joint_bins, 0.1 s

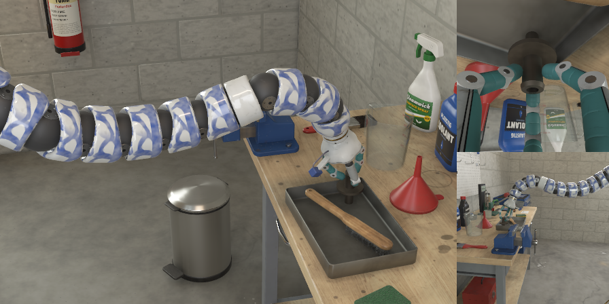R joints 28 18 -20 13 -10 -29 -91, 966 -125 982, 37 23 -90, -7 97 23, 26, tips 0 -22 146, 19 10 146, -17 10 145. Torso joints 702. Camera 440 -1410 1844, 15 85 -50, 98 -19 -2

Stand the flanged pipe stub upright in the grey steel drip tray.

128 128 128 128 128 128 128 75 128 126 128 130 130 128 126 130 128 128
